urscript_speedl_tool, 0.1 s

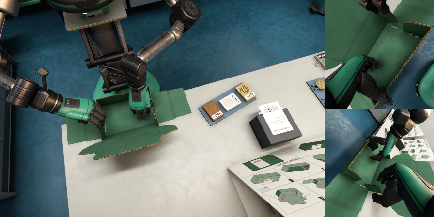R -259 612 228, 5 98 -21, 98 0 21, 34, tips 15 22 124, 21 71 125, 4 71 125, -13 72 122, -28 74 110. L -108 678 335, 7 89 44, 8 -45 89, 87, tips 15 9 124, 20 -91 126, 4 -95 125, -13 -93 121, -27 -92 108. Base. Camera 1565, -2 92 40, 100 2 0

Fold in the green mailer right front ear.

speedl(in_tool([-0.031, 0.019, 0.023, -0.06, -0.15, -0.40]), a=5) # right
rq_move(163) # right
set_thumb([0.000, 0.000, 0.000]) # right
set_index([0.000, 0.000, 0.000]) # right
set_middle([0.000, 0.000, 0.000]) # right
set_ring([0.000, 0.000, 0.000]) # right
set_little([0.000, 0.000, 0.000]) # right
speedl(in_tool([0.000, 0.000, 0.000, 0.00, 0.00, 0.00]), a=5) # left
rq_move(23) # left
set_thumb([0.000, 0.000, 0.000]) # left
set_index([0.000, 0.000, 0.000]) # left
set_middle([0.000, 0.000, 0.000]) # left
set_ring([0.000, 0.000, 0.000]) # left
set_little([0.000, 0.000, 0.000]) # left
set_base([0.000, 0.000, 0.00])
